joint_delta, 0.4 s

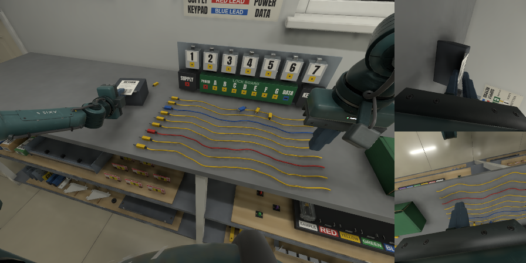R joints 131 39 -120 117 -73 71 -111, 420 -149 179, 19 0 -98, -1 100 0, 0. L joints 76 68 -102 89 -19 -35 26, 636 466 78, 95 21 -22, 21 5 98, 12. Torso joints 255. Base. Head 15 43. Camera 110 21 449, 71 19 -68, 26 -97 0

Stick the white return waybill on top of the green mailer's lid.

R500499500499500500500500 L500499500499500500500489 B500500500
